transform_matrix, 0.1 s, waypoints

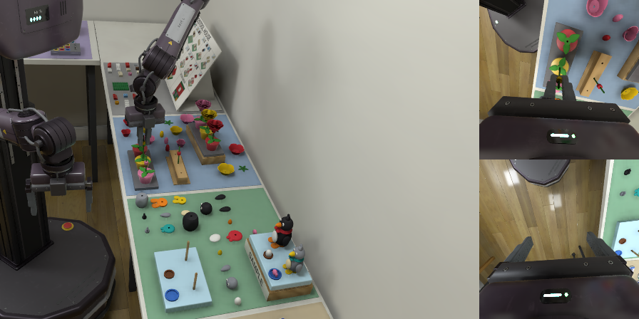R 389 -224 174, 0 0 -100, 71 71 0, 110. L 310 177 121, -1 0 -100, 54 84 -1, 11. Base. Camera 1048 -773 975, -32 74 -59, 85 49 16
right matrix: -0.707 0.707 -0.003 0.389 0.707 0.707 0.002 -0.224 0.003 -0.001 -1.000 0.174; gripper: 0.110
left matrix: -0.844 0.536 -0.006 0.310 0.536 0.844 -0.004 0.177 0.002 -0.007 -1.000 0.121; gripper: 0.011
base: 0.000 0.000 0.000

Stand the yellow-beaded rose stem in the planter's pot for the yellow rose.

right matrix: -0.712 0.702 -0.002 0.390 0.702 0.712 -0.001 -0.223 0.001 -0.002 -1.000 0.174
left matrix: -0.851 0.525 -0.002 0.309 0.525 0.851 -0.003 0.177 0.000 -0.004 -1.000 0.119; gripper: 0.009
base: 0.000 0.000 -0.001
